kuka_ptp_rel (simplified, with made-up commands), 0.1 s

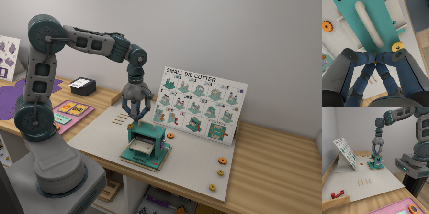R joints -66 104 12 105 0 63 -146, 413 -71 183, 0 0 -100, -32 95 0, 9, tips 0 -14 157, 14 0 158, 0 14 158, -14 0 158. Torso joints 579. Base. Camera -269 -471 711, 78 33 -52, 42 -91 5

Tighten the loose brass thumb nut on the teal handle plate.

PTP_REL {A1 -0.12, A2 -0.15, A3 0.38, A4 0.40, A5 0.42, A6 -0.87, A7 -0.40}
